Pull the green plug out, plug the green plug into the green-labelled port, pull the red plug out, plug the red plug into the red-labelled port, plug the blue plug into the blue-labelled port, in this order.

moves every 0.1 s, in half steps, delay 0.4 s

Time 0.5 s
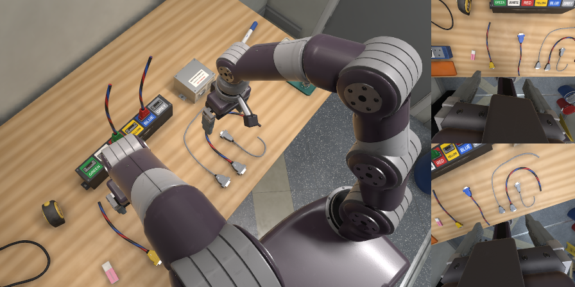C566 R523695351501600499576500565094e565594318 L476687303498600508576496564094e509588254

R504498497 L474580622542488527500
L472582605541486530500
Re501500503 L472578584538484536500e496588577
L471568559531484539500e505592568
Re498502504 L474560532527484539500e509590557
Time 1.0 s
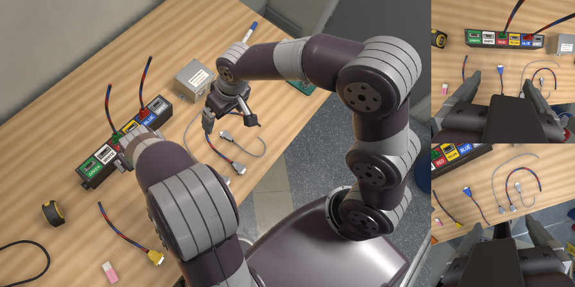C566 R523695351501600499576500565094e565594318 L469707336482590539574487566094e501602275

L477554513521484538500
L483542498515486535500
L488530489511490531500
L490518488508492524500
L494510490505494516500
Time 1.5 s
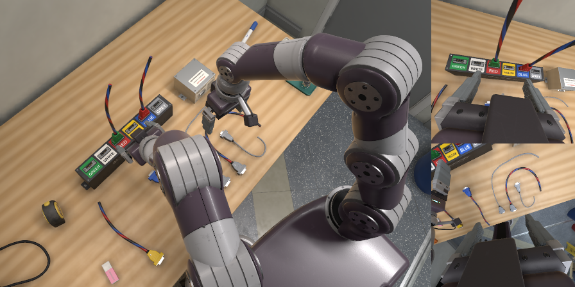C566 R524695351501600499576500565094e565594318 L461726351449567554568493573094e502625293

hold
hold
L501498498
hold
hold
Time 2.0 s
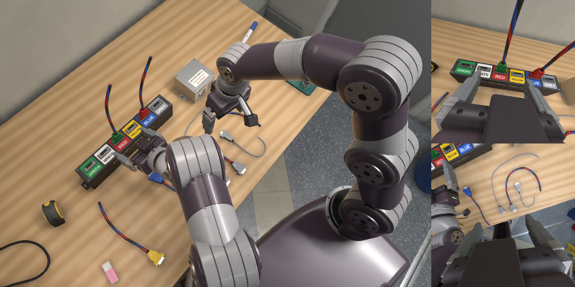C566 R524695351501600499576500565094e565594318 L459732349435553553563500577094e504635298

hold
hold
L502496496
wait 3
R515498501500500500494 L486504509500500500483
R534498504500500500480 L471512521502502501460
R556498509 L458518528502502501472
R574500514500500500486 L454520532500500500490
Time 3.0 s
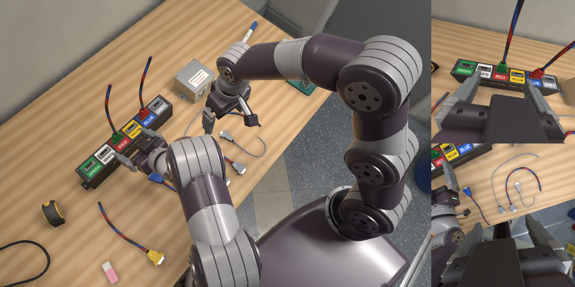C566 R524695351501600499576500565094e565594318 L459731349434553554563500577094e504635298

R585498515 L457520530
R583498514501500498494 L467518524
R565498509 L476514517
R544498507 L483510511
R523498503 L491506504
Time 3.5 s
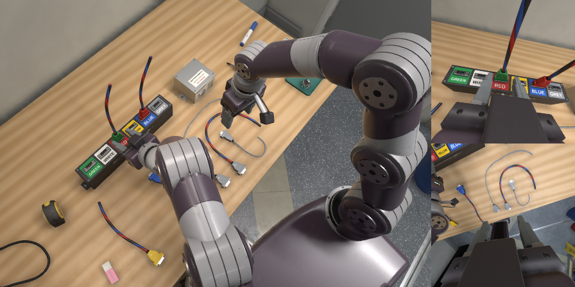C566 R537695354500600499576501565060e573591317 L449736356434553554564500577044e498643299

L498502499
hold
hold
hold
L501498498500500500460
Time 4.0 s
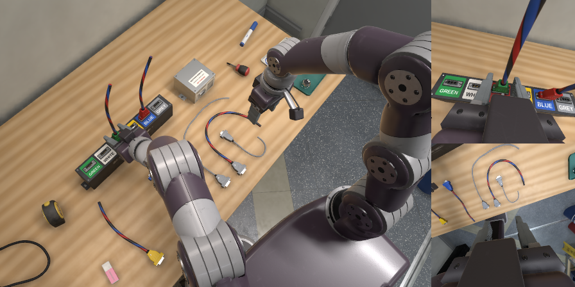C566 R549695356500600499576500565054e578589317 L444739360435553554564500577044e495647300

L501498498500500500460
L501498498500500500472
hold
hold
hold
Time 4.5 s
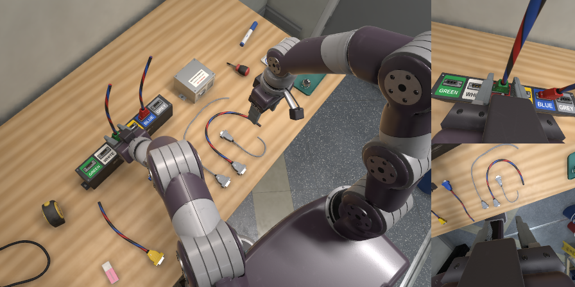C566 R549695356501600499576500565054e578589317 L444739360435553554564500577028e495647300

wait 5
R502498496
R503498495
hold
hold
hold
L501492498
L501486498
L501478498
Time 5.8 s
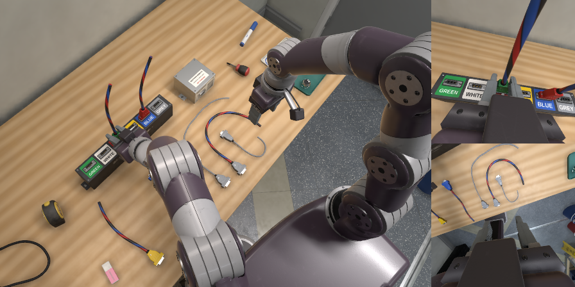C566 R549695356501600499576500565054e578589317 L444739360435553554564500577027e495647300

L500468496
L490460484
L478466468
L465492450
L452500441
L447502438
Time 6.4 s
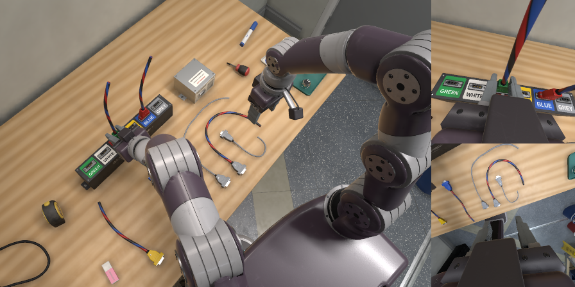C566 R549695356501600499576500565054e579589316 L444735360435553554564500577027e495642298

L448500436
L456502441
L466506453
L480510474
L494514490
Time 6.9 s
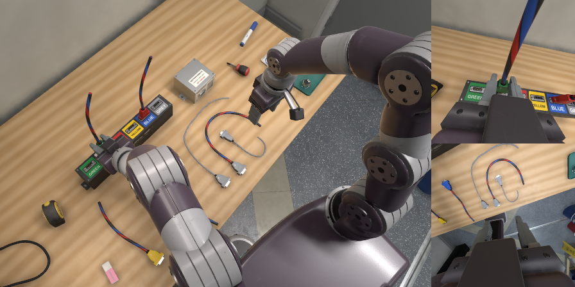C566 R549695356501600499576500565054e578589317 L433733346435553554564500577027e485639290

hold
L503502499
hold
L502498496
hold
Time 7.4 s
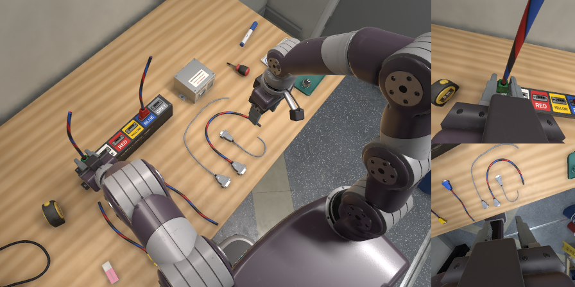C566 R549695356501600499576500565054e578589317 L426736337434553554564500577027e480641287

R501498498
hold
hold
L501500498
L501502498
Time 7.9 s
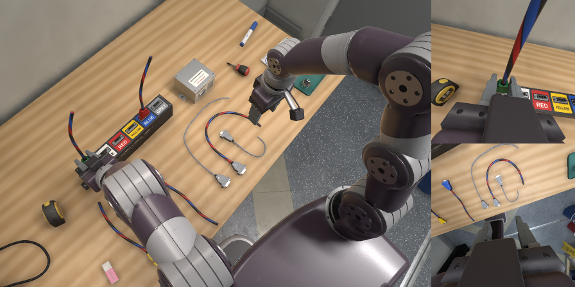C566 R549695356501600499576500565054e578589317 L426736337434553554564500577027e480641287

L501504498
L501504498
L501506498
L501508498
L501512498
L501516498
hold
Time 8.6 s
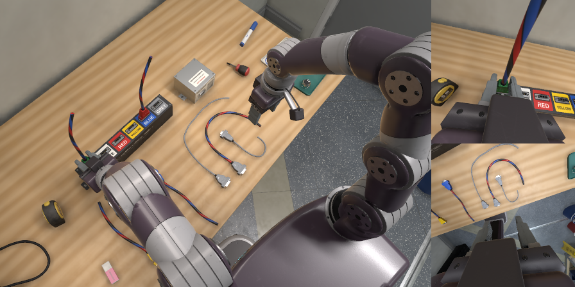C566 R549695356501600499576500565054e578589317 L426738337434553554564500577027e480643287

hold
hold
L501518498
L501522498
L501526498
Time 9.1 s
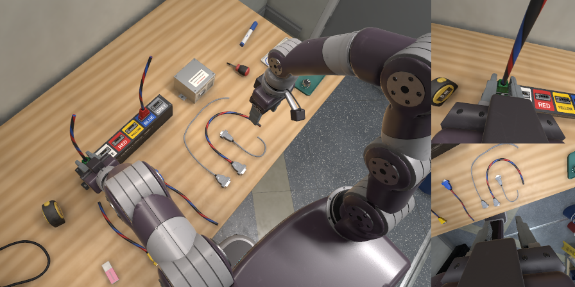C566 R549695356501600499576500565054e578589317 L426738337434552554564500577027e479644288

L498528499
hold
L501522498
L501514498498500499500
L501504498500500500500
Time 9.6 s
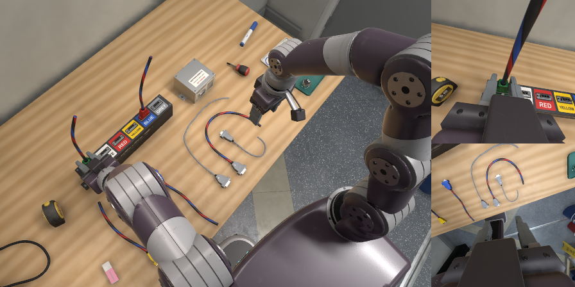C566 R549695355500600500576500565054e578589317 L426739337433551554564500577027e479645288

L501498498
L501494498500500500500
hold
hold
hold
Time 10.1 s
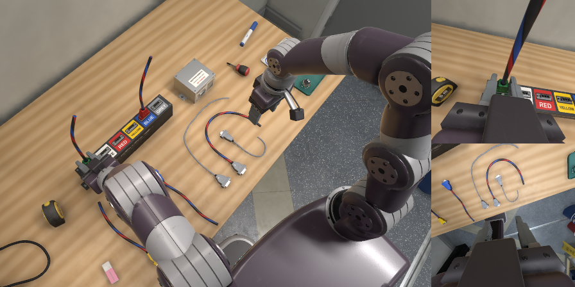C566 R549695356501600499576500565054e578589317 L426739337434551554563500577027e480645288

hold
L501496498502500501517
L505496496
L517490484
L531480476
L542468468
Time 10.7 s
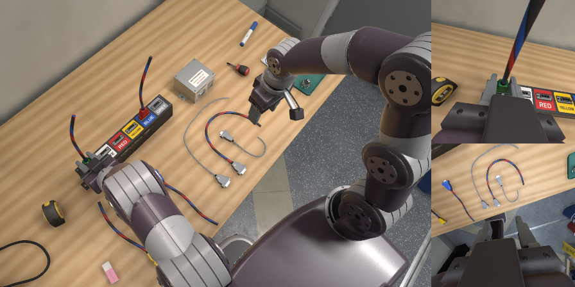C566 R549695356501600499576500565054e578589317 L426739337434551554563500577028e480644288

L551466468
L556472496
L559484526
L561494552
L561496568
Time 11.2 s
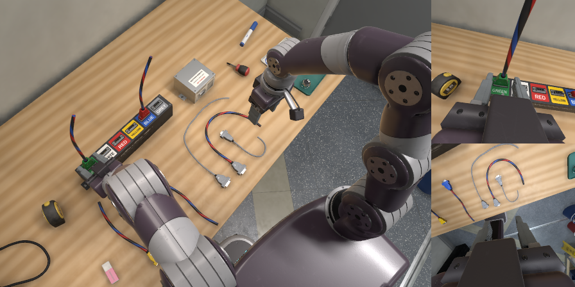C566 R549695356501600499576500565054e578589317 L433734332433551555564500577044e484637286

L565498575498500499500
L565500575
L563498574
L562498571
L562498571
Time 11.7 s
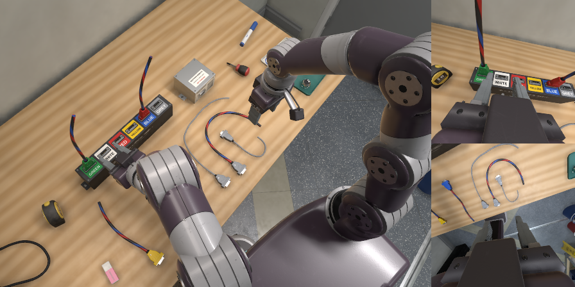C566 R549695356501600499576500565054e578589317 L449731344433551555563500577044e498636295

L559498572
L545502564
L528508555
L504512540
L488514523
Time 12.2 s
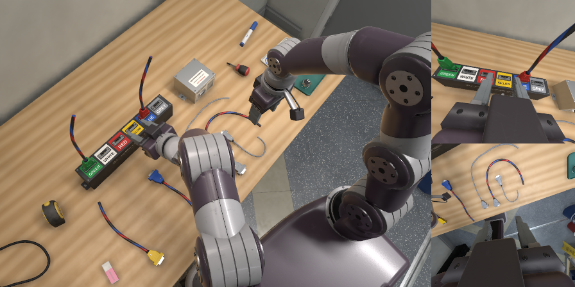C566 R549695356501600499576500565054e578589317 L466731364433552554563500578044e512640303

L485508508
hold
hold
hold
hold
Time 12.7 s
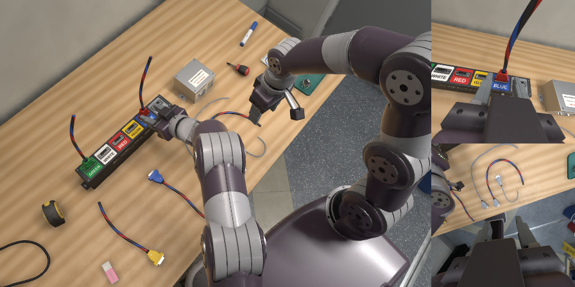C566 R549695356501600499576500565054e578589317 L469734376434552554563500577044e514647306

hold
hold
hold
hold
L499498497
hold
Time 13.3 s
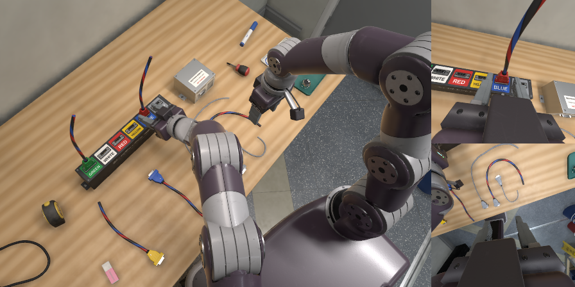C566 R549695356501600499576500565054e578589317 L469734376434552554564500577044e514647306

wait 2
L491504504
L484512514501502498500
L479516518
L476516519
L479514514
L484508510500500500500
L493502505
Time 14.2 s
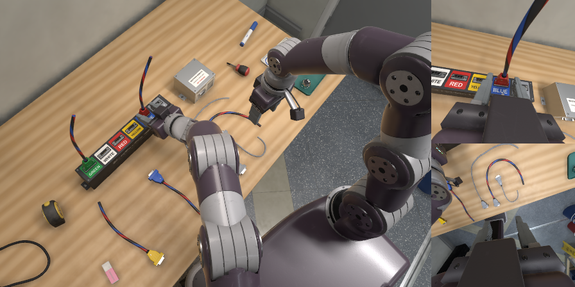C566 R549695356501600499576500565054e578589317 L466737379435552555564499577044e512651307

hold
L501496498
L499498497500500500460
L499498497500500500460
L499498497500500500460
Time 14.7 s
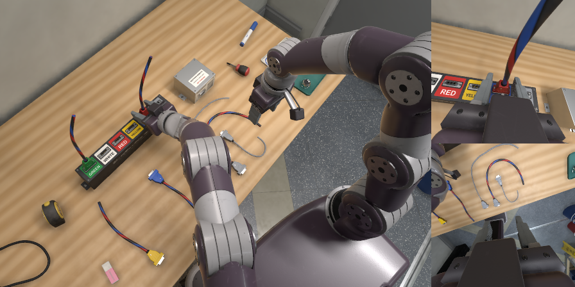C566 R549695356501600499576500565054e578589317 L462739382435552555564500577044e510655307

L500498496500500500490
L500498496502500501490
L500498496502500501490
hold
hold
hold
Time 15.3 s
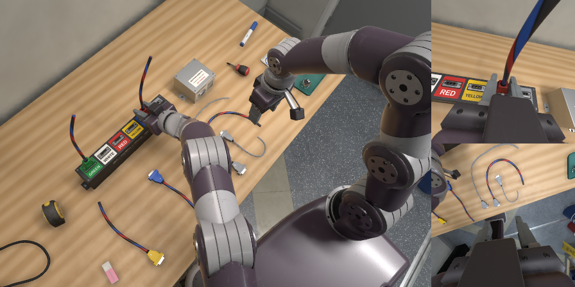C566 R549695356501600499576500565054e578589317 L462739382435552555564500577027e510656307

hold
L499492497
L499486497
L499478497
L498468495
L489460483
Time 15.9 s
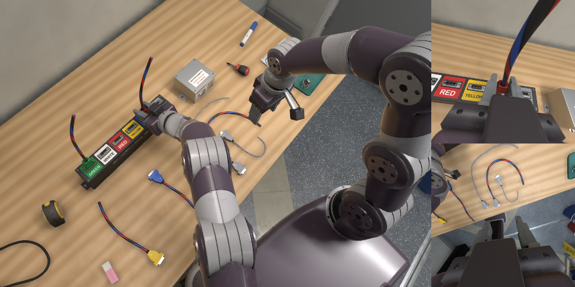C566 R549695356501600499576500565054e578589317 L462739382434552555564500577027e510655307

L476458467
L463484449
L448496444
L446502440
L448500439
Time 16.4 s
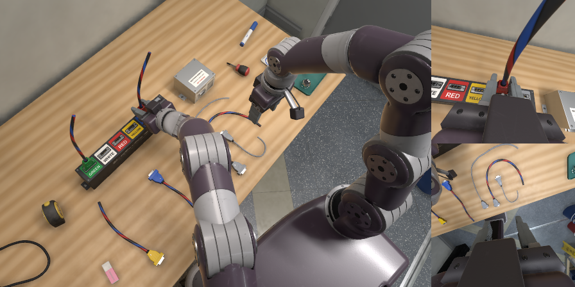C566 R549695356500600499576500565054e579589316 L460733379435552555564500577027e508649305

L455500443
L464504452
L477510470
L491516486
L499510497
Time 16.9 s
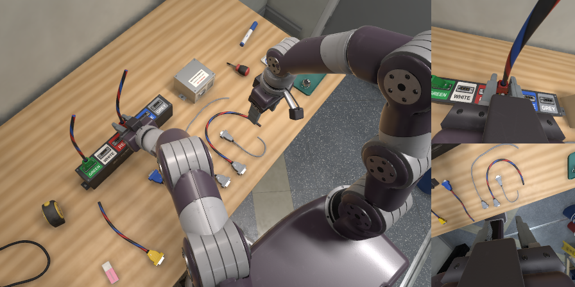C566 R549695356501600499576500565054e578589317 L447734364435552555564500577027e498644300

hold
hold
hold
hold
hold
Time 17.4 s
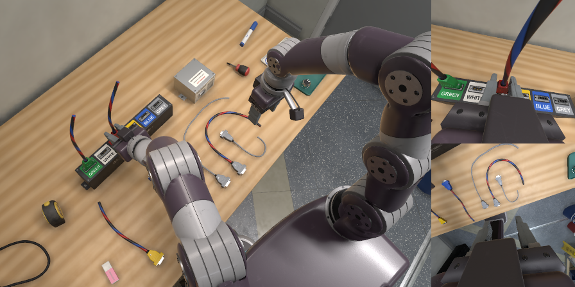C566 R549695356501600499576500565054e578589317 L444737360434552555564500577027e496646299

hold
hold
hold
L503498499
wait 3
L502500496
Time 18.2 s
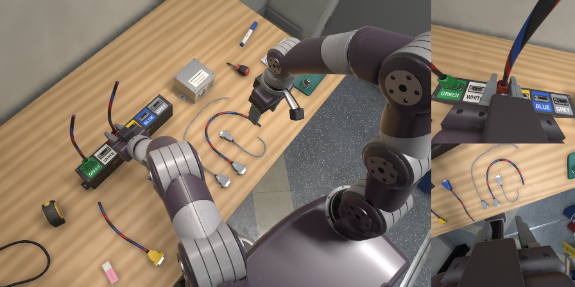C566 R549695356501600499576500565054e578589317 L444736360434552555564500577027e496646299

L502502496
L502504496
L499504497
L499506497
L501508498
L501512498
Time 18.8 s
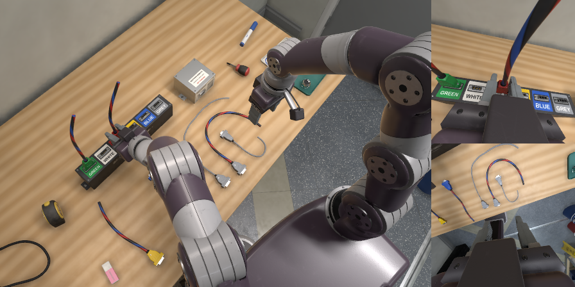C566 R549695356501600499576500565054e578589317 L444737360434552555564500577027e496646299

L501516498
L501516498
hold
hold
L501518498
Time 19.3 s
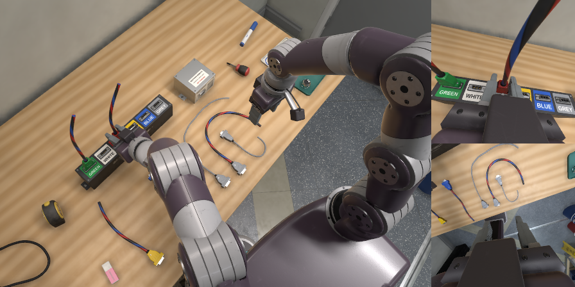C566 R549695356501600499576500565054e578589317 L444738360434551555564500577027e496648299

L501522498
L501526498
L500528500
hold
L501522498
L501514498499500497500
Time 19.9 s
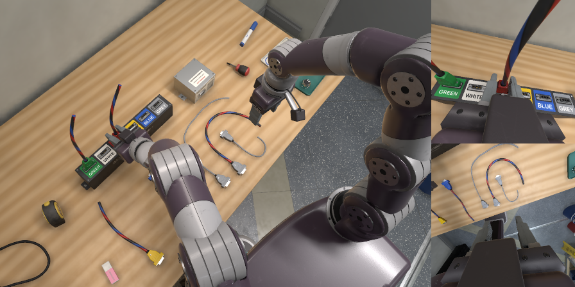C566 R549695355500600500576500565054e578589317 L444739360433550555564500577027e495649299

L501504498500500500500
L501498498
L501494498
hold
hold
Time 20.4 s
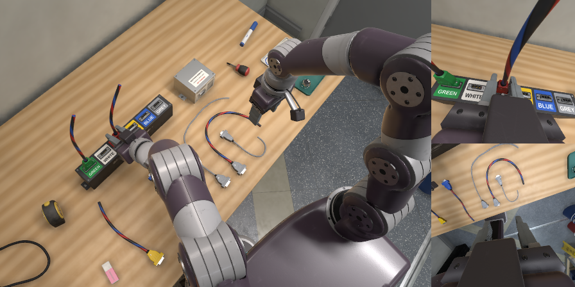C566 R549695356501600499576500565054e578589317 L444739360433550555564500577027e496649299

hold
hold
R488510493 L503496499502500501517
R469522486501498503500 L505494496
R443540479503494504500 L518490482
R424554473504492505500 L532478469
